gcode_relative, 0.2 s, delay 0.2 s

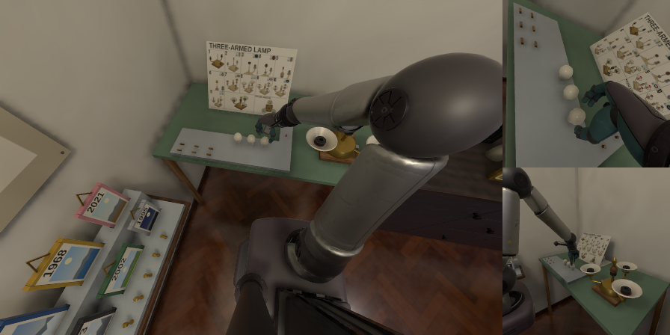R 490 172 867, 0 0 -100, 68 73 0, 48, tips 15 16 124, 24 78 125, 6 78 125, -10 40 66, -21 39 59. Base. Camera 7 164 1427, 49 7 -87, 14 -99 0

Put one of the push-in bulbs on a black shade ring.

G91 G1 X0.1 Y-0.1 Z-8.7 A-0.2 B0.1 C0.0 S39.4
M100 (thumb) 0.3 5.1 0.0
M100 (index) 0.0 -5.2 0.0
M100 (middle) 0.0 -4.0 0.0
